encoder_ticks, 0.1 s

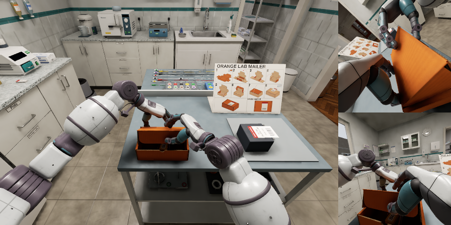R joints 33 19 -19 125 29 -51 39, 665 1 990, 30 70 -65, 91 -1 41, 47, tips 22 23 153, 29 90 154, 6 91 154. L joints 71 28 -42 87 75 -77 -50, 779 61 917, 15 -2 -99, -8 100 -3, 71, tips 20 -12 154, 29 -103 155, 6 -103 154. Torso joints 480. Base. Head 0 38. Camera 202 0 1456, 79 0 -62, 0 -100 0
2422,2265,1833,3469,2381,1464,2497,47,22,23,153,29,90,154,6,91,154,2859,2369,1567,3043,2896,1177,1478,71,20,-12,154,29,-103,155,6,-103,154,480,0,0,2048,2049,2481

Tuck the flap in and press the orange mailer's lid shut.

2407,2271,1830,3462,2380,1511,2475,44,19,26,153,29,90,154,6,91,154,2859,2369,1567,3044,2896,1177,1477,70,23,-13,154,30,-103,155,6,-104,154,480,0,0,2048,2049,2481
